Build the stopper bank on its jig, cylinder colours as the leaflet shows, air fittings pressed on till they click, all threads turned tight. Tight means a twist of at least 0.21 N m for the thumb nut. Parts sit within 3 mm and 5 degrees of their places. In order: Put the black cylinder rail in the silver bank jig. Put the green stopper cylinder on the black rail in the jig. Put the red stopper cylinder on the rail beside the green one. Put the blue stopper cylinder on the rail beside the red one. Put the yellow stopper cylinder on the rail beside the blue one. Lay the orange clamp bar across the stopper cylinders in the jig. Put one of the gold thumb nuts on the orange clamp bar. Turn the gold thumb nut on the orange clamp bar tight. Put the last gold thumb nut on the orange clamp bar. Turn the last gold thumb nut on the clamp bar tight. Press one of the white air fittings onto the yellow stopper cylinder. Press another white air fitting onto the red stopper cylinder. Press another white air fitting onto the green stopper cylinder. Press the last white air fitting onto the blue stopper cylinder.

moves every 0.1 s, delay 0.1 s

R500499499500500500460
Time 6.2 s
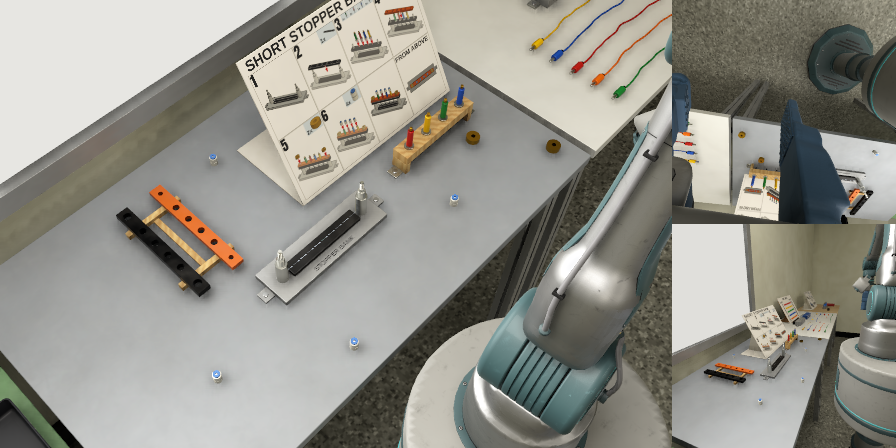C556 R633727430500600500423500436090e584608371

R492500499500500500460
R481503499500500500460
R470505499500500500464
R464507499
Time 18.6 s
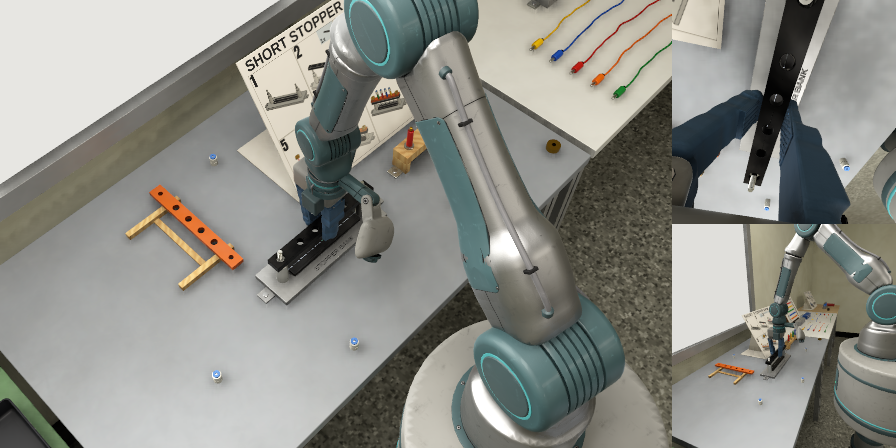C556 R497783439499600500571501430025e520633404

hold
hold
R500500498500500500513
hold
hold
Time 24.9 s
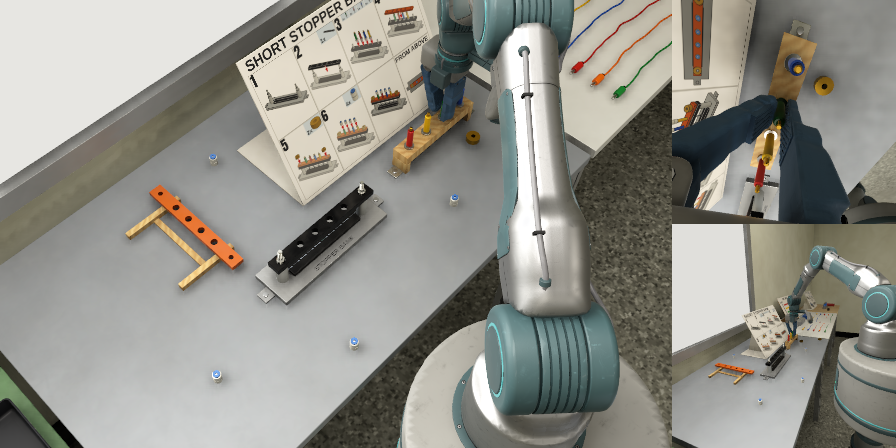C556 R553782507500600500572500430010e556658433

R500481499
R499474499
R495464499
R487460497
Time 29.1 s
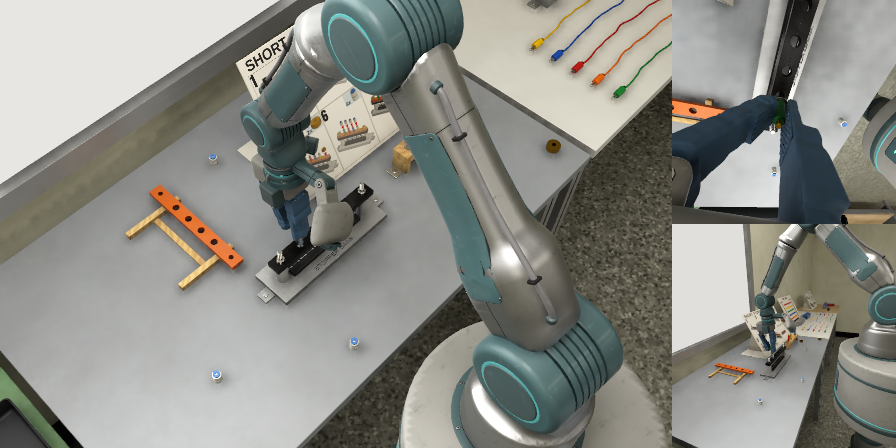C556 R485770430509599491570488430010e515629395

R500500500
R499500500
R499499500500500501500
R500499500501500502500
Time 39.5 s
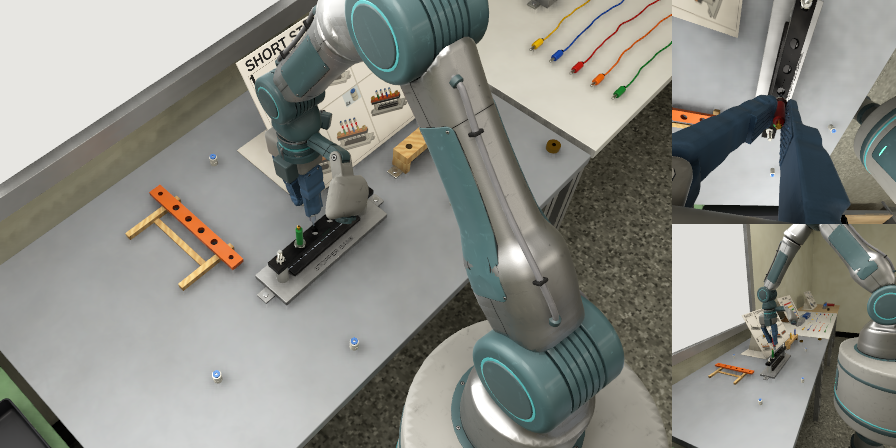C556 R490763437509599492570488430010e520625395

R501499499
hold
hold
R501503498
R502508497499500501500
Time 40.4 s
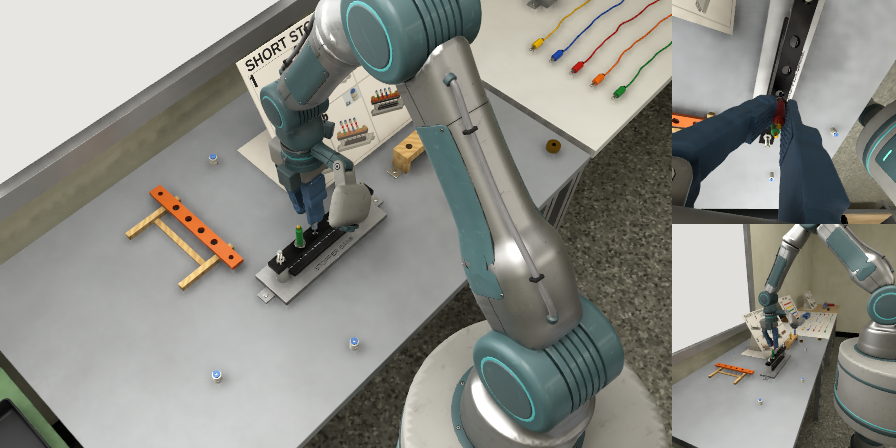C556 R491769437508599491570488430010e519628397

R501505499
R501502499
R500501500
R499500500
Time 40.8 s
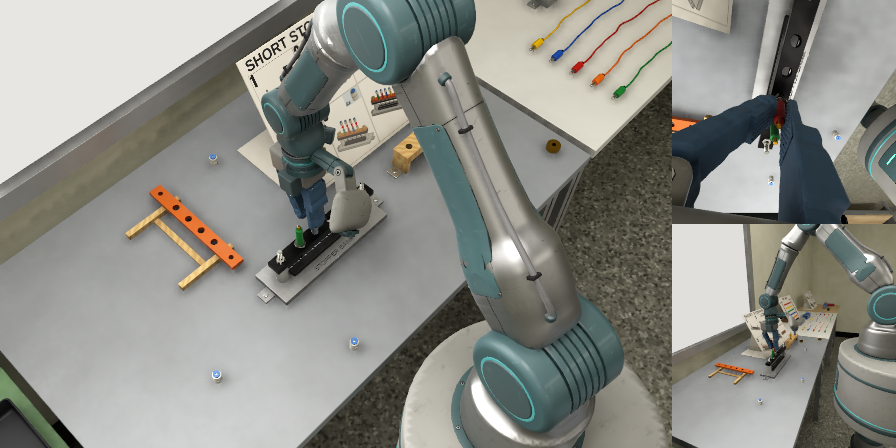C556 R491771436508599491570488430010e518629399

hold
R499500500501500501500
R500500499503500503500
R501500497505500505500
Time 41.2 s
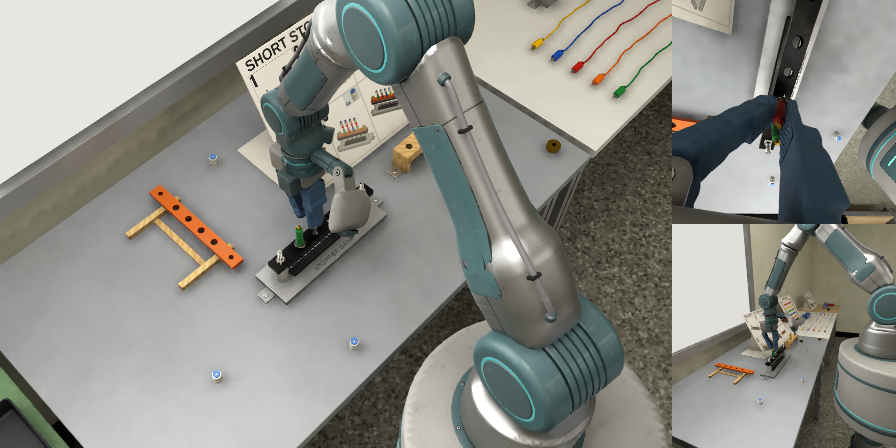C556 R491771437507599492570489430010e518630399

R502501497505500506500
R503501498504500505500
R503501498
R502502498501500500500
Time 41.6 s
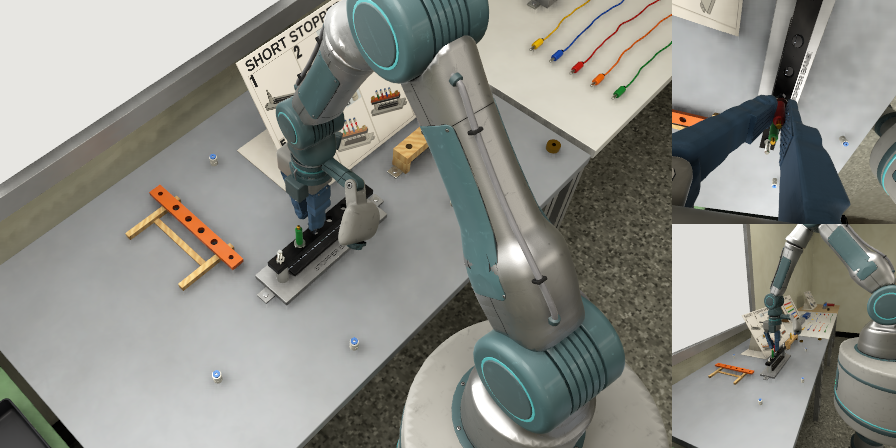C556 R491771436499600499571500429010e520627397

hold
hold
R502499499497500497500
R501497499495500494500
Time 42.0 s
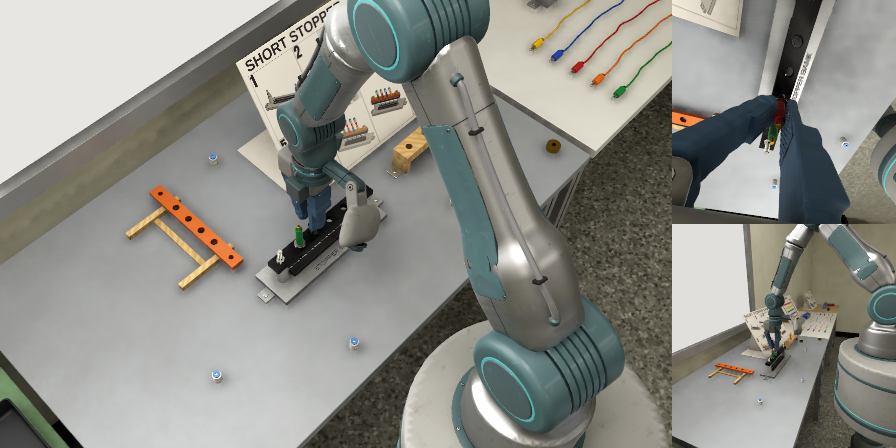C556 R492771436500600499571499429010e521626396

R500497500494500494500
R500498500495499495500
hold
R500500500
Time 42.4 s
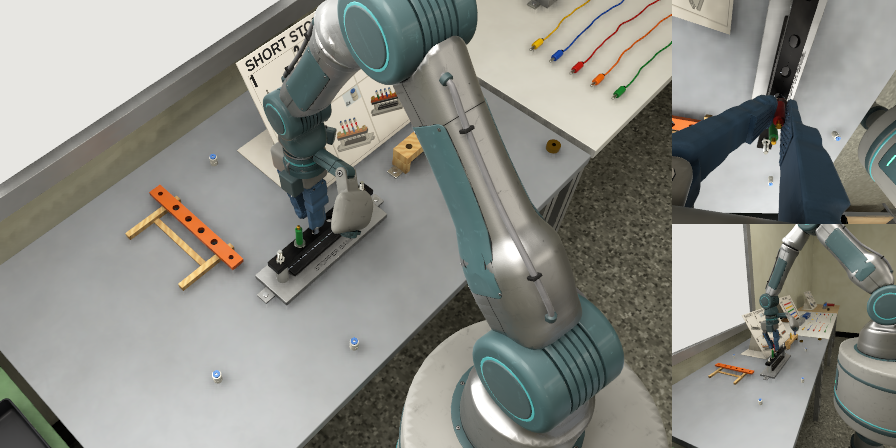C556 R491771436508599491571488430010e518629398

hold
R499500500
hold
R499499500501500501500
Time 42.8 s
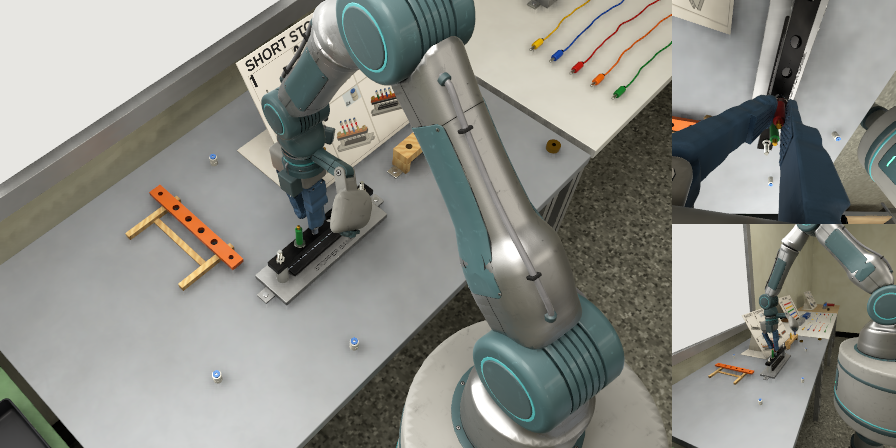C556 R491771437508599491571488430010e518630399

R500500499503500503500
R501500497505500505500
R503499497505500505500
R503499498504500505500
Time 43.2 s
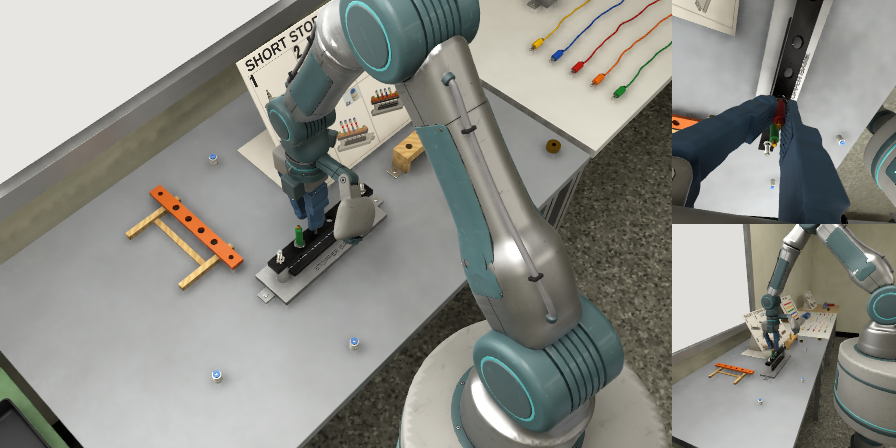C556 R491772437503600497571495430010e519628398

R502500498
R501500498501500501500
hold
hold
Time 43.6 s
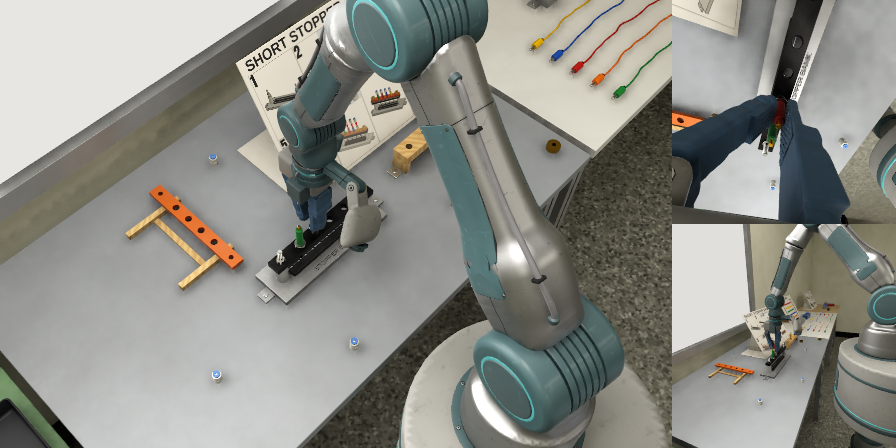C556 R492772436500600500571500430010e520627397

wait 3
R501498498
hold
hold
R501499499
hold
R501501499
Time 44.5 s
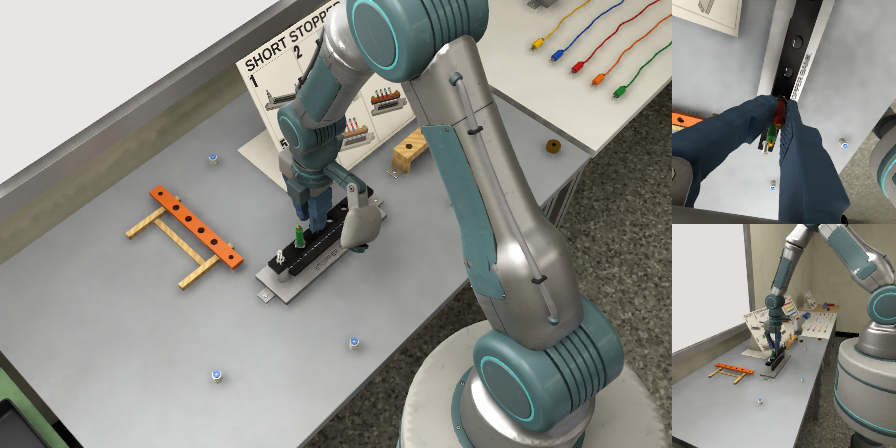C556 R492772436500600500571500430010e521626397

R501505498
R501508498
R501509498
R501506498
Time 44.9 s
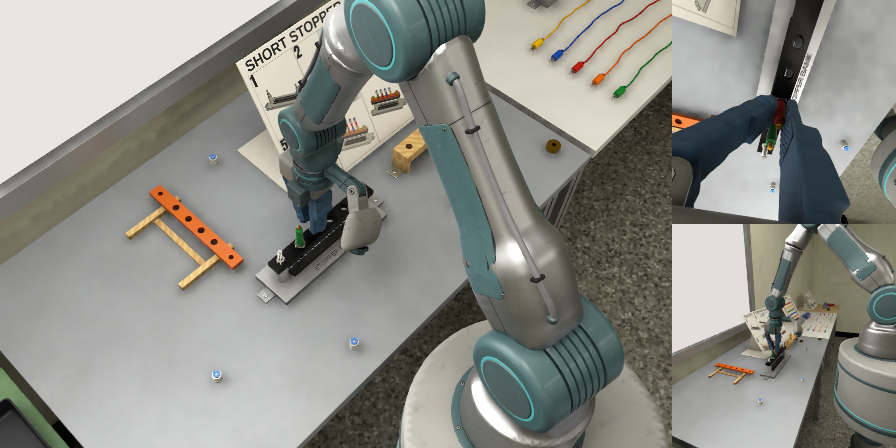C556 R492774436500600500571500430010e520628398

R501502498
R501500498
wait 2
R501500498500500500514
hold
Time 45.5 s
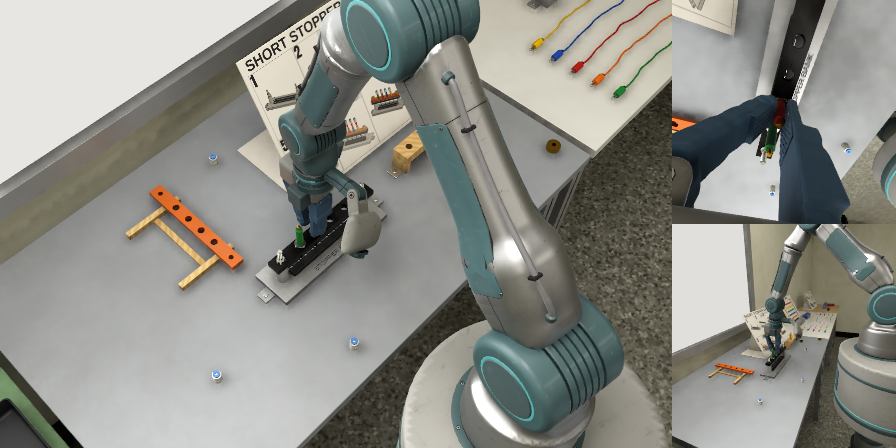C556 R492776436500600500571500430010e519629399

hold
hold
hold
hold
hold
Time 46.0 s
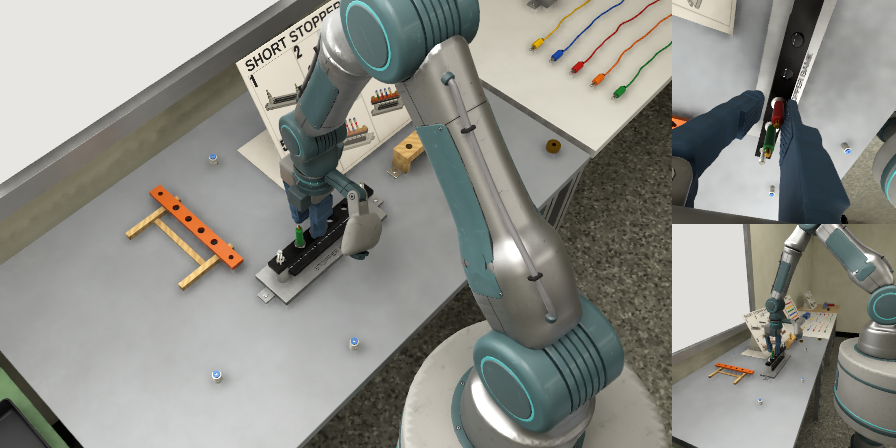C556 R492776436500600500571500430024e519629399

hold
R501492499
R502485499
R502474498
R503468501500500500503
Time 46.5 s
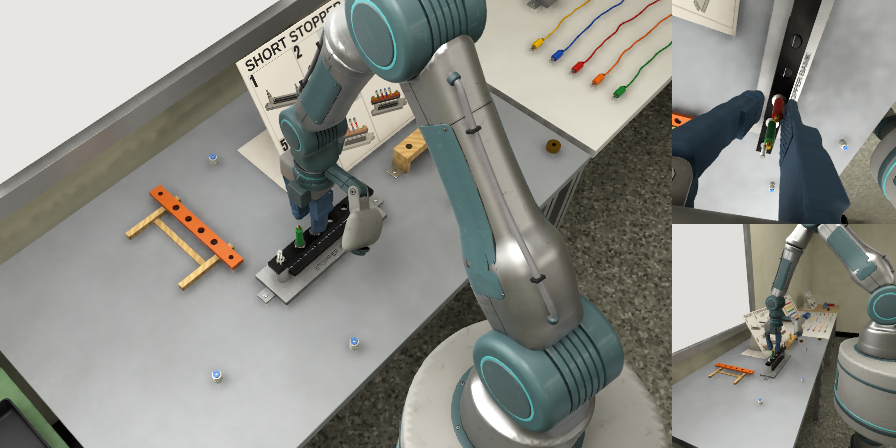C556 R492772435500600500571500430024e520627397

R512468513
R524474527
R533486537
R536497540
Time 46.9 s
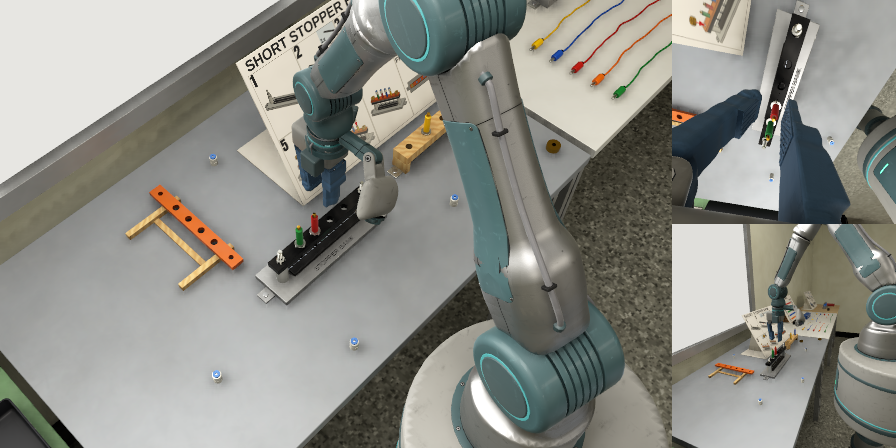C556 R499760443499600500571500430027e528621393

R537502541
R538503541
R538504542
R538504541
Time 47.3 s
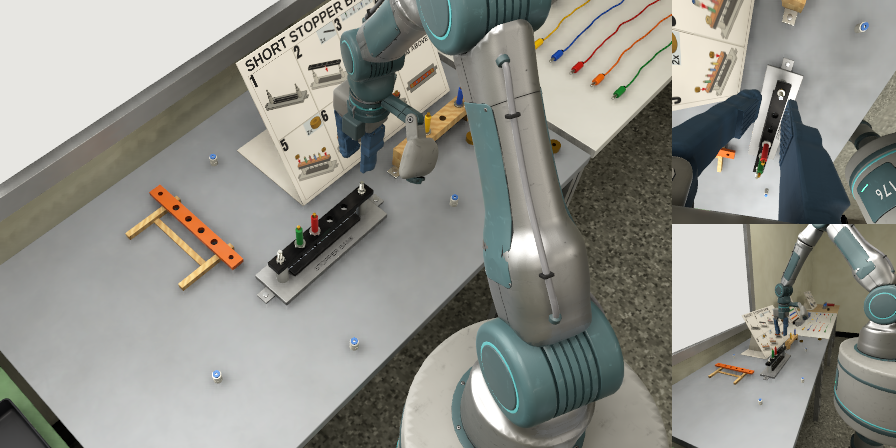C556 R515761461499600499571500430027e536624402

R537504541
R537503541
R537504541
R537504541
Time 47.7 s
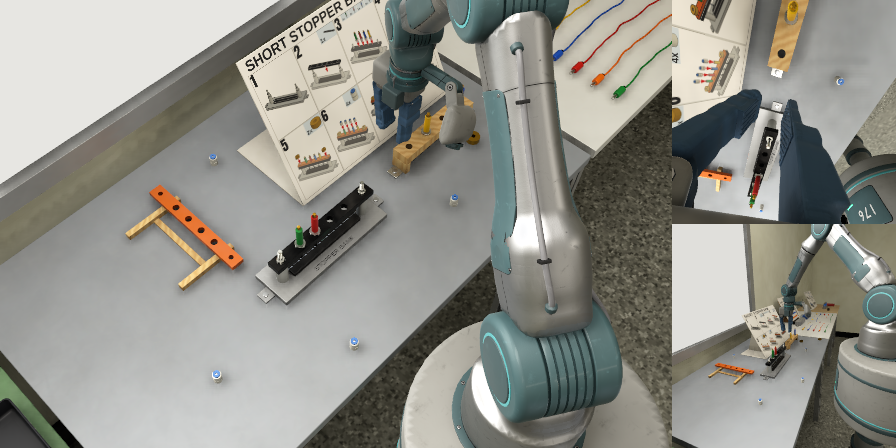C556 R531763479499600499571500430027e544631412

R537504541
R537503541
R537503541501501499500
R537504540
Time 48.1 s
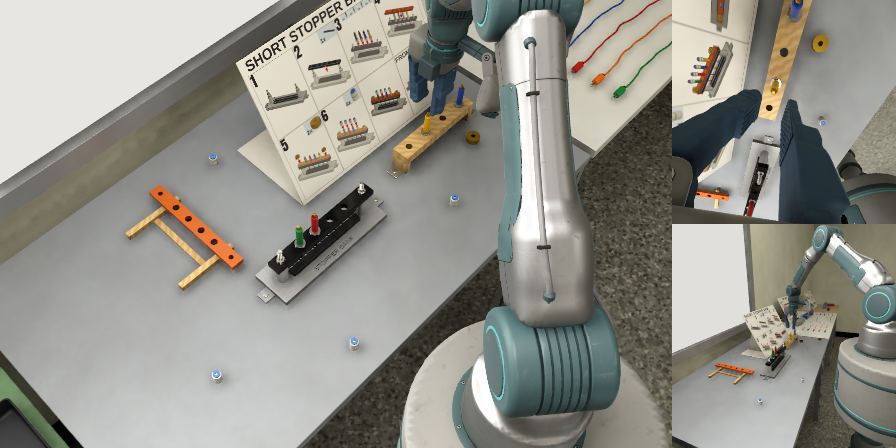C556 R547765497499600499571500430027e553640422

R535506538
R531508535
R522510524
R512510512
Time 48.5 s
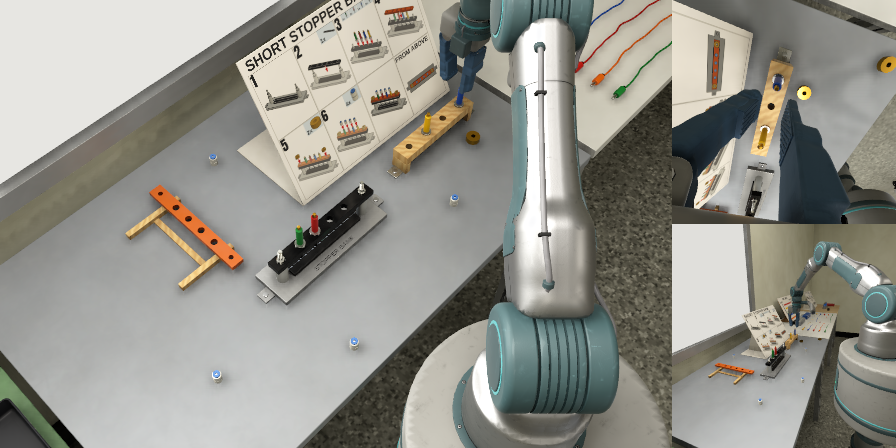C556 R561768513499600499571500430027e560653431

R504505504
hold
hold
hold
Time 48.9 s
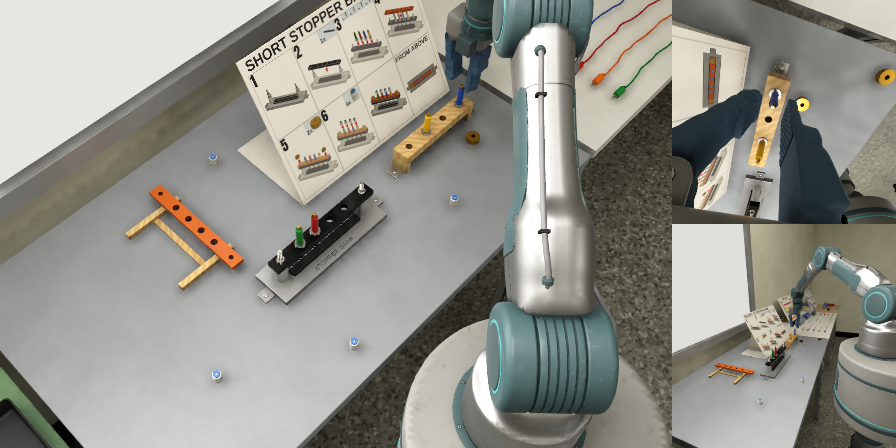C556 R563770515500600500571500429027e562658433

hold
hold
hold
R499498498
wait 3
R498504499
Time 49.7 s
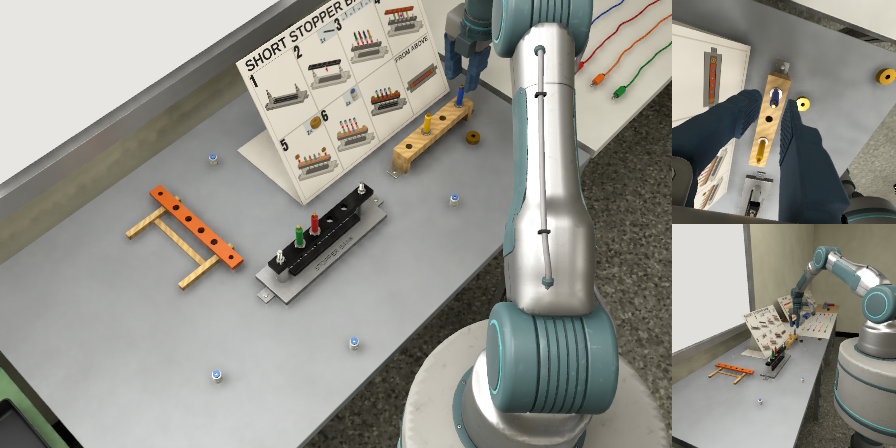C556 R563770515500600500571500429027e562658433

R496510500
R496517500
R498519500
R500517498
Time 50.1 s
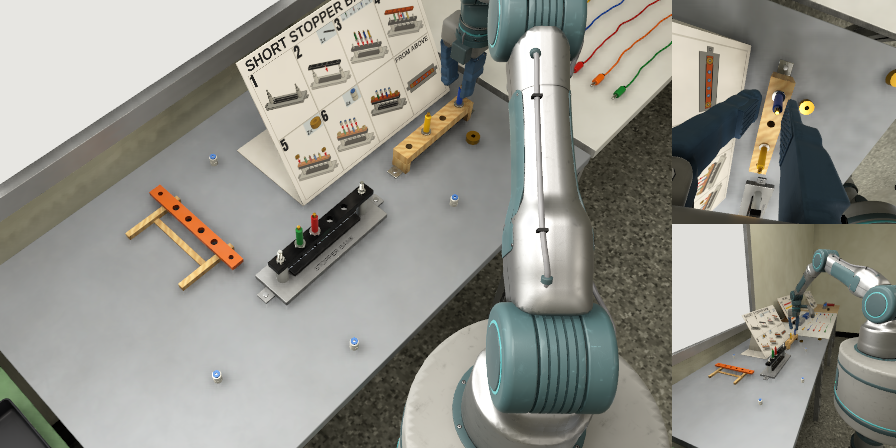C556 R562776516500600500571500429027e561661435

R500512498
R499506499501500500500
R498503500
hold
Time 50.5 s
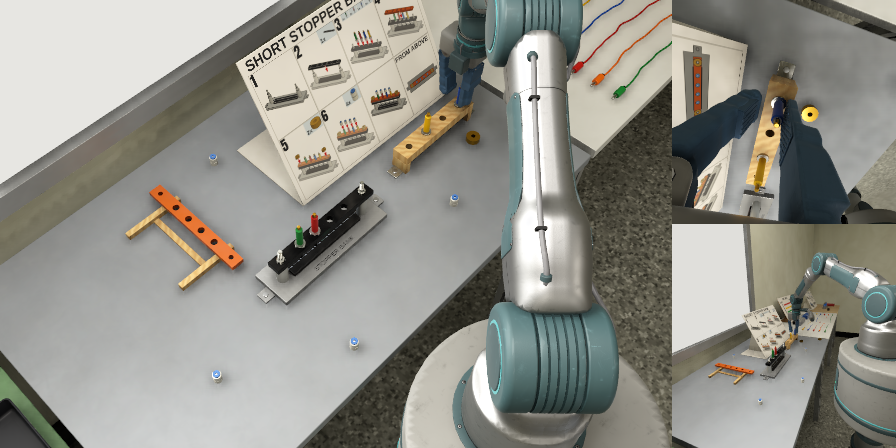C556 R562781516500600500571500429027e561664436

R500499499
R500498499500500500473
hold
hold
hold
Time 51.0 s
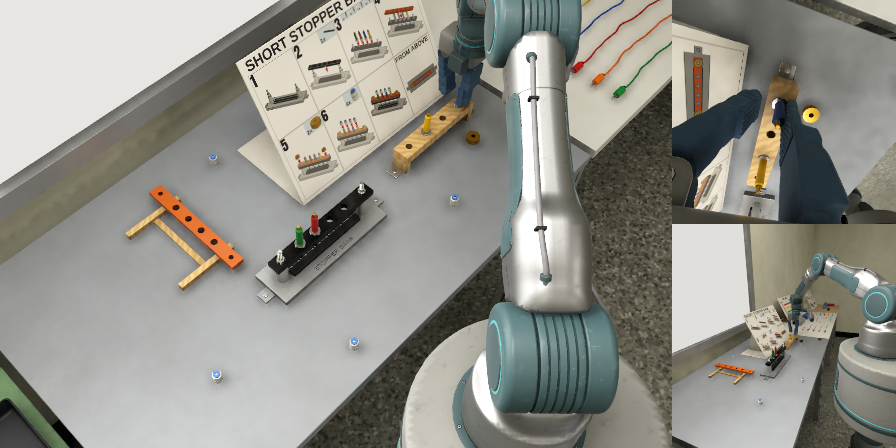C556 R561782516500600500571500429027e561665436

hold
hold
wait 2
R500495498
R500489498
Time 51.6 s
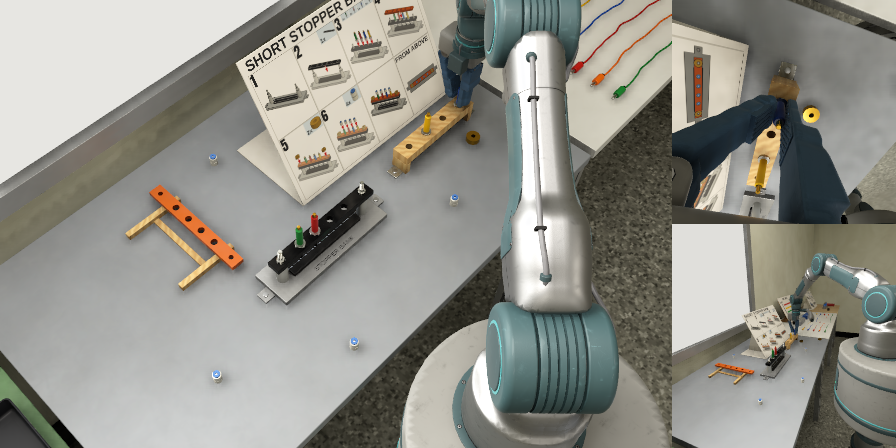C556 R561782516500600500571500429010e561665436

R500480499
R499472499
R492463499
R482459496
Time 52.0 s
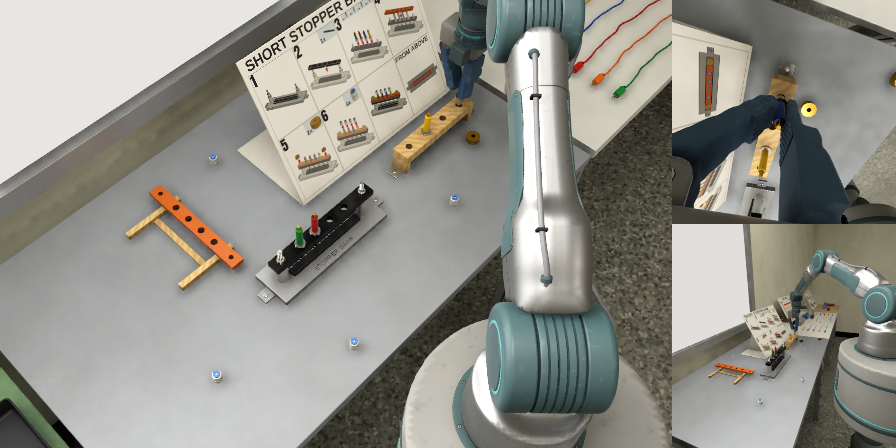C556 R561775516500600500571500429010e561661435

R467469490499500499500
R455483483
R450493475498500498500
R452495470
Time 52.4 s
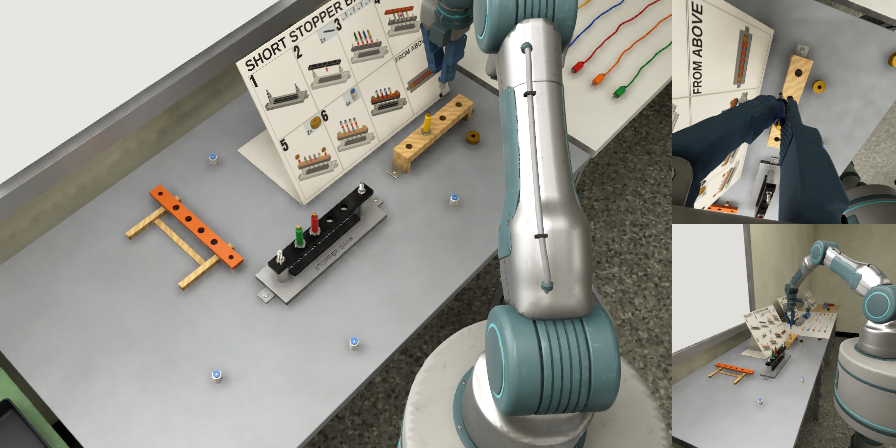C556 R549763513501600500571499429010e554652430

R456496464498500499500
R459496460
R461496458498499499500
R463496456498499499500
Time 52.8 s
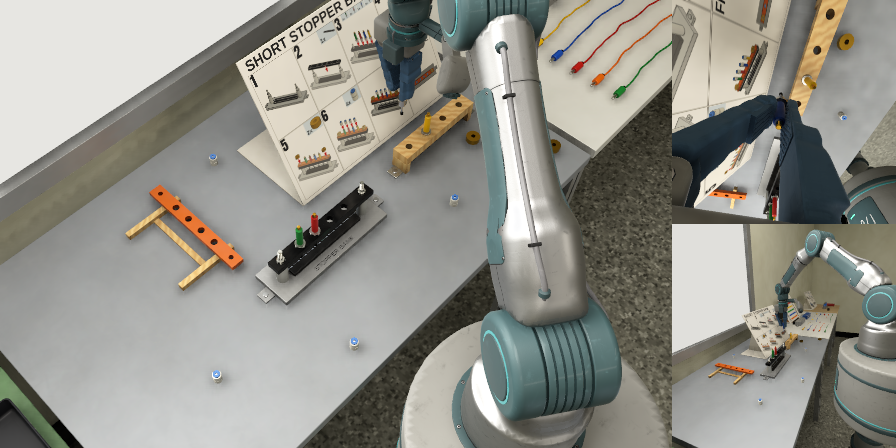C556 R529761499503600498571496429010e543644423

R466496454498500499500
R468496453498500499500
R470496451497500498500
R472496450
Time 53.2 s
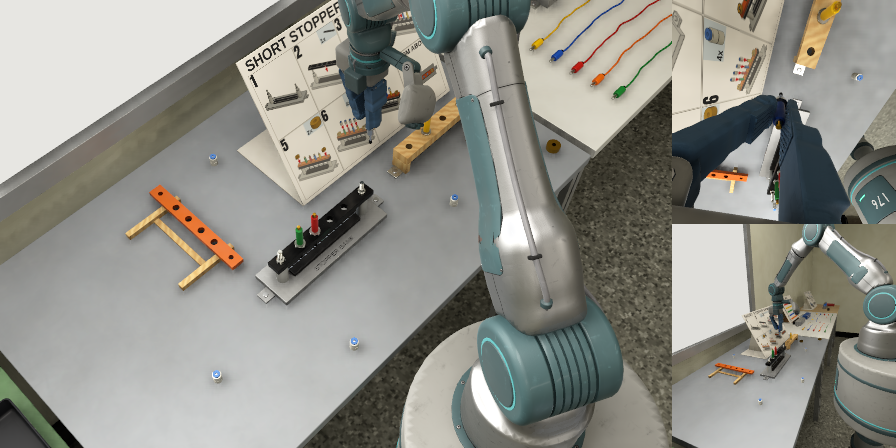C556 R514760480505600496571493430010e535635414

R474497449498500499500
R477498448498500499500
R479500449498500499500
R481502453
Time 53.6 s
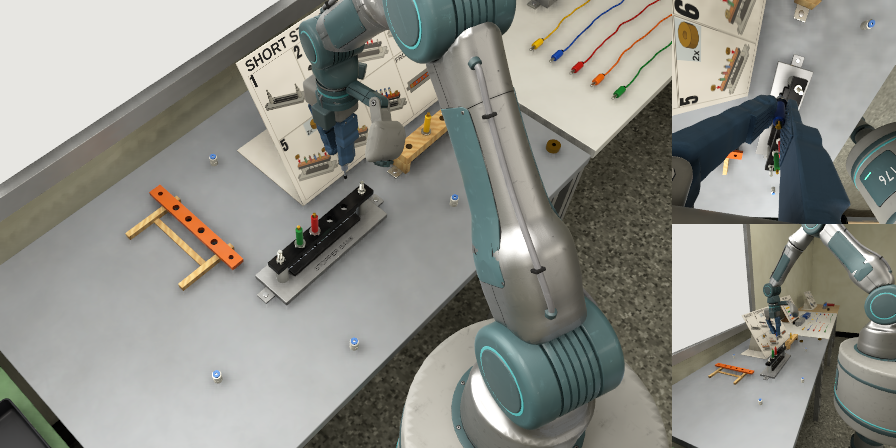C556 R503760459508599494570490430010e528629404

R487505466498500500500
R494507480
R499505491
hold
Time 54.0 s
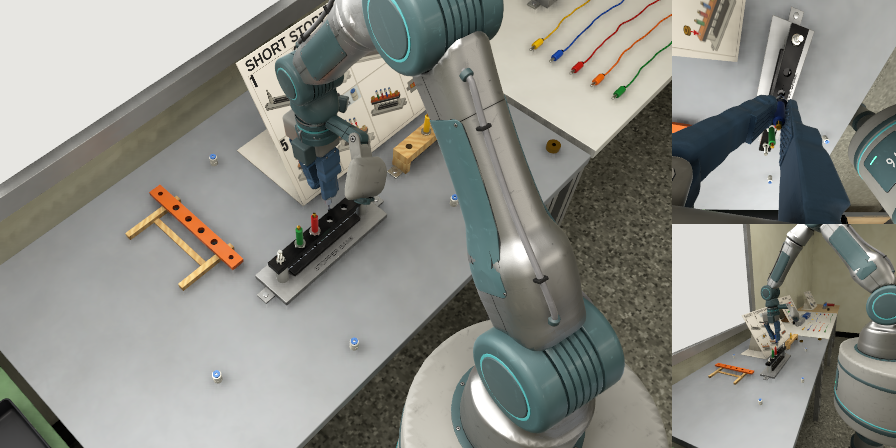C556 R497762444509599492570488430010e524626398

hold
hold
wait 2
R501500500
hold
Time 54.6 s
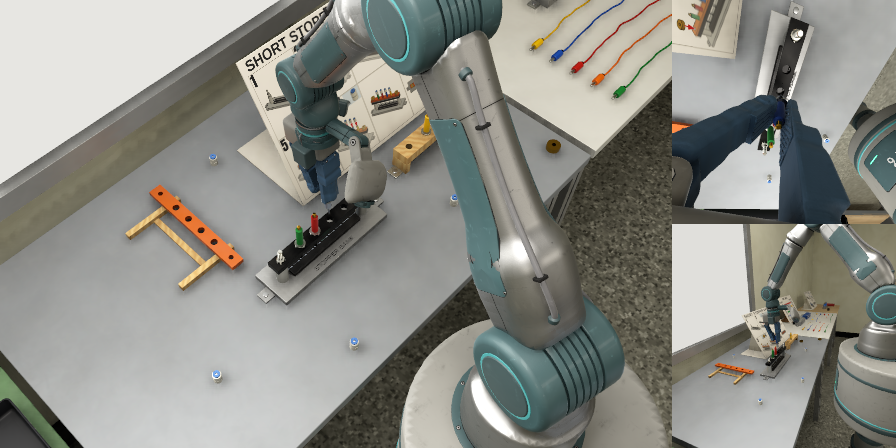C556 R497763444509599491570488430010e524626398

hold
hold
R501503498
R501508497
R501511497
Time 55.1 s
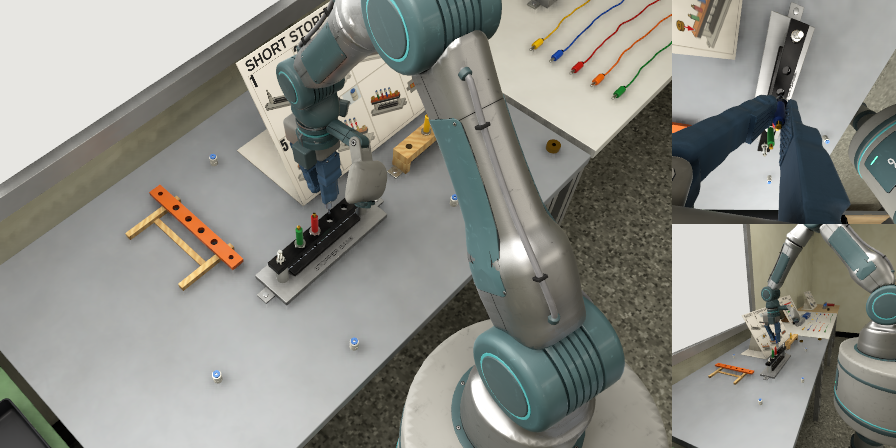C556 R497764444509599491570488430010e524627399

R501512498
R502511498
R502509498500500501500
R501505498
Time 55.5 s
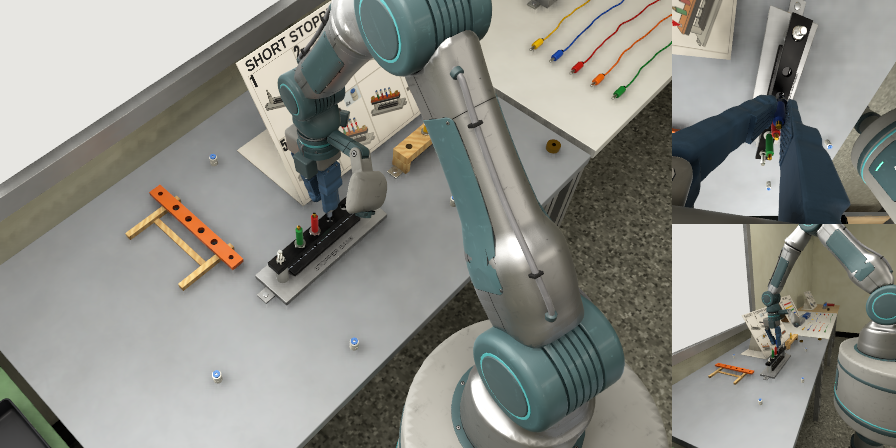C556 R497769443509599491570488430010e522629401

R500503499
hold
R499500500
hold
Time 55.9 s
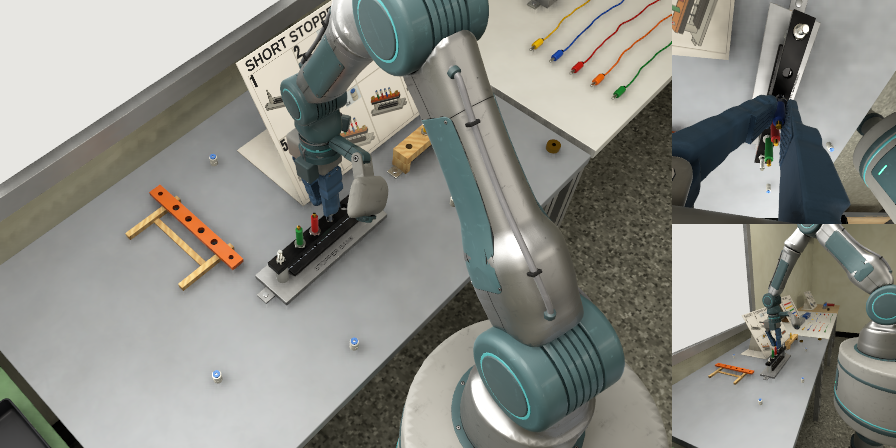C556 R497771443508599491571488430010e522630402

R500499500501500501500
R500499499503500503500
R501500497505500505500
R502500497505500505500
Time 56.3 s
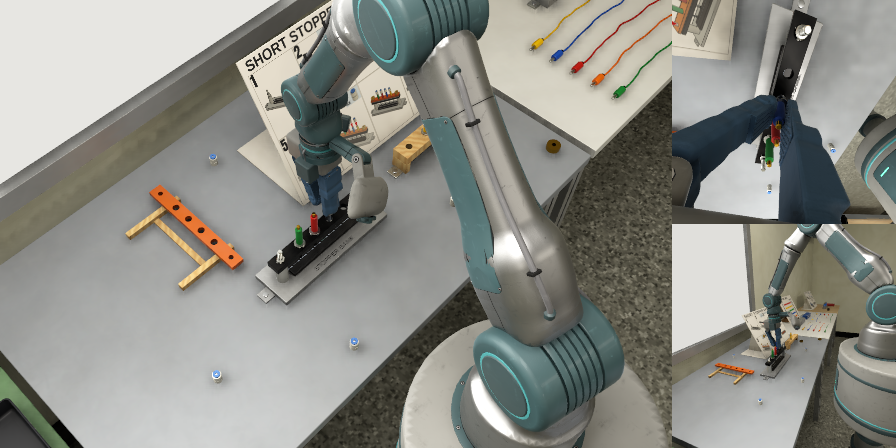C556 R497771443506600493571491430010e522630402

R503499498504500504500
R502499499502500503500
R501500498
hold
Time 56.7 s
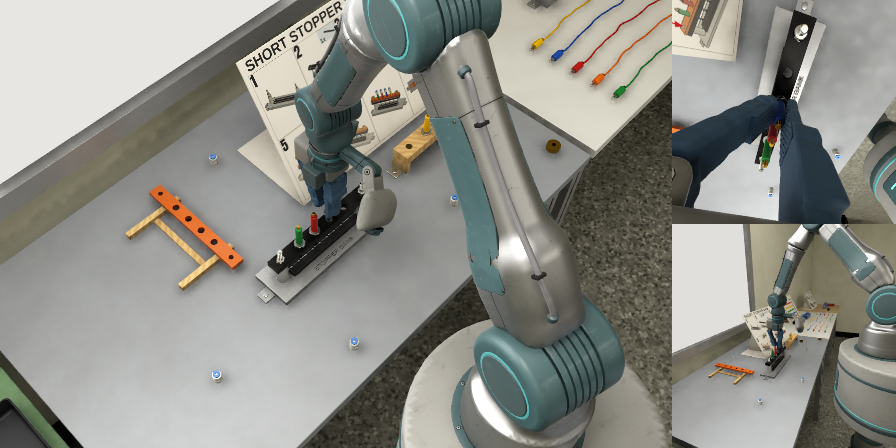C556 R498772443500600499571500430010e524627400

hold
hold
hold
R501503499
R501507499
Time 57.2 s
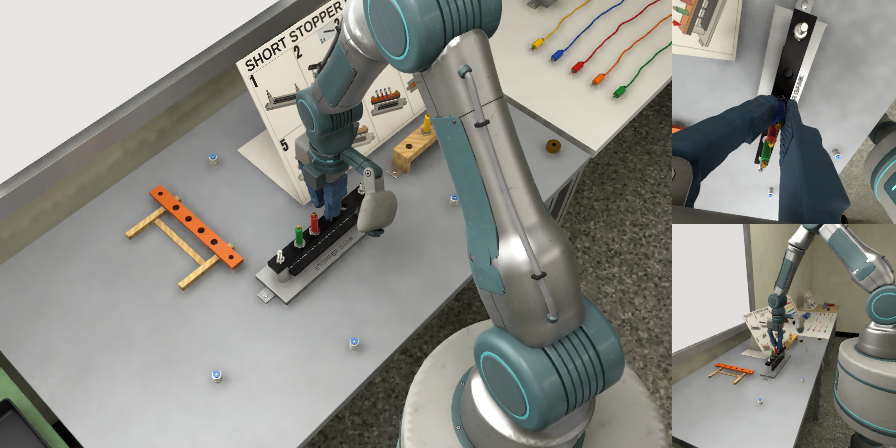C556 R498772443500600499571500430010e524627400

R500508499
R500507499
hold
hold
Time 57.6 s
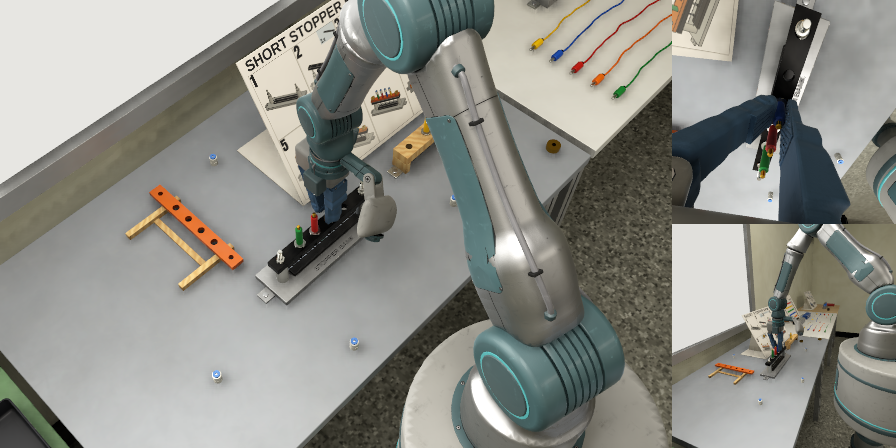C556 R498776443500600499571499430010e523630402

hold
R500499499501500500514
hold
hold
R501499499
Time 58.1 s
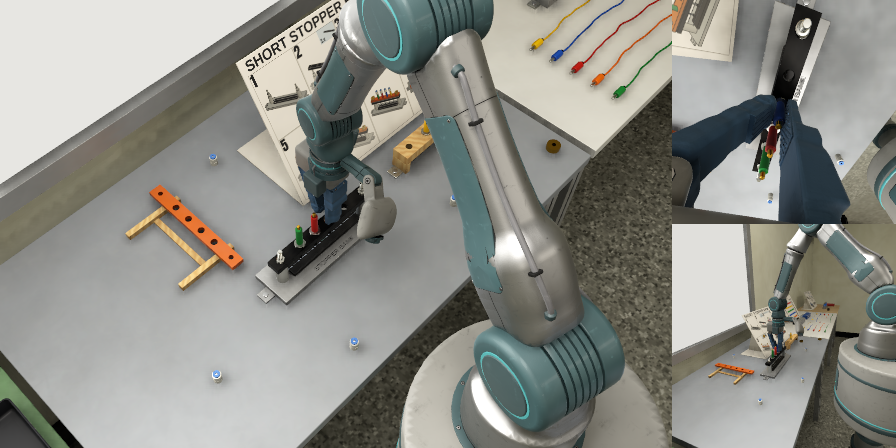C556 R498776443500600500571500430018e523630402

hold
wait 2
R501494498
R501487498
R501478498
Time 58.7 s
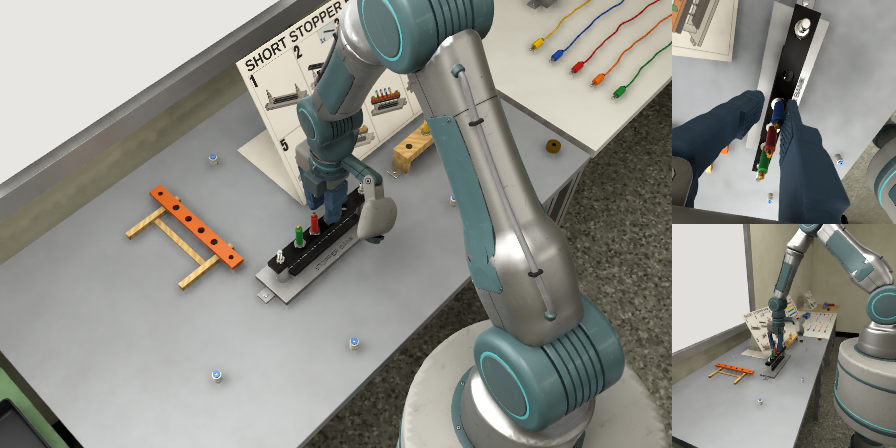C556 R498775443500600500571500430024e523629402

R502471501500500500503
R508468509500500500503
R516469519
R525482529
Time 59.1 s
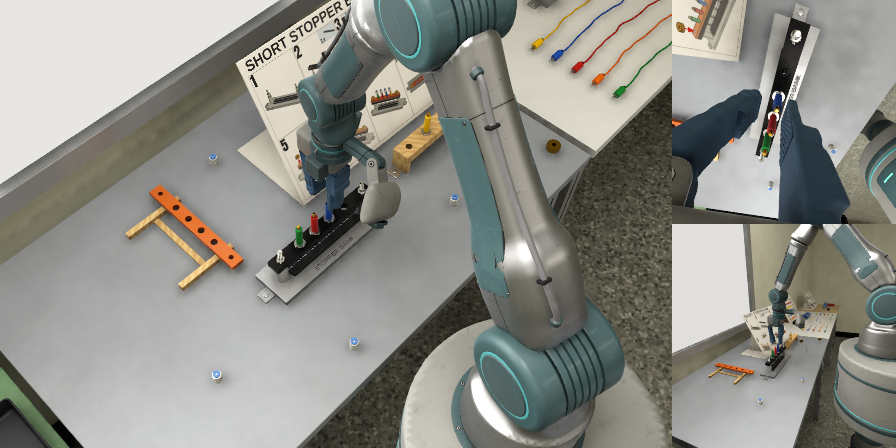C556 R500765444500600500571500430027e528623397

R531496535
R534505538
R534505539
R535505538
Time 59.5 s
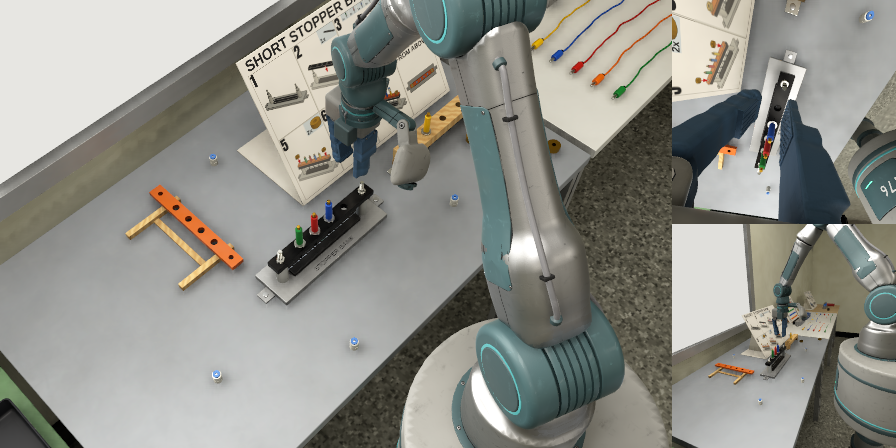C556 R512761458499600499571500430027e535624402

R534505538
R534505538
R533504539
R533504538
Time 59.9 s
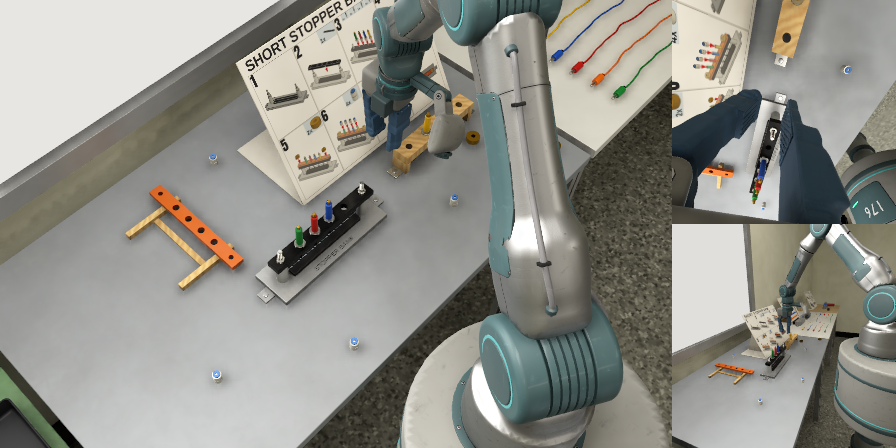C556 R526764475499600499571500430027e543631412

R533505538
R531507535
R527509531
R518510520
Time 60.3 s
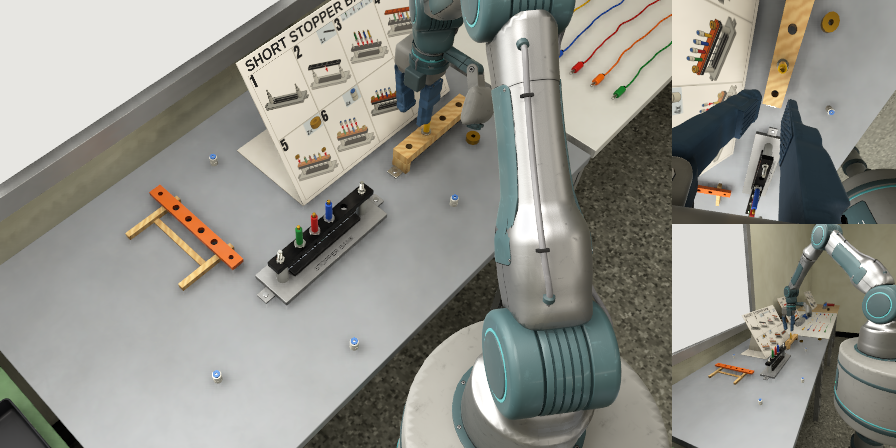C556 R540766491499600499571500430027e550639421

R509510510
R503506502
hold
R500498499
